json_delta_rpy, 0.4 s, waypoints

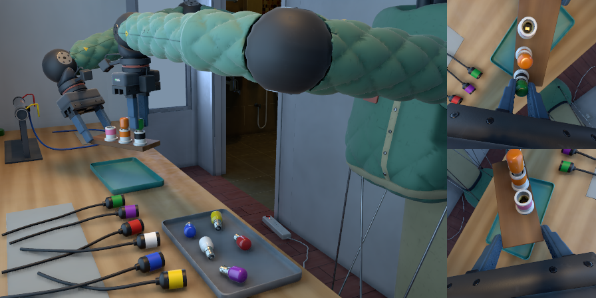R 808 -302 105, -37 44 -82, 77 64 0, 69. L 727 -179 155, 0 0 -100, -84 -54 0, 20. Camera 915 829 373, -36 -89 -27, -93 37 0

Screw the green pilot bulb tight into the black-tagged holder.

{"right": {"position": {"x": -0.3, "y": 0.3, "z": 0.4}, "rotation": {"roll": 0.0, "pitch": 0.4, "yaw": 0.0}, "grip": 0.54}, "left": {"position": {"x": -0.5, "y": 0.0, "z": -0.7}, "rotation": {"roll": 0.0, "pitch": -0.1, "yaw": 2.0}, "grip": 0.30}}
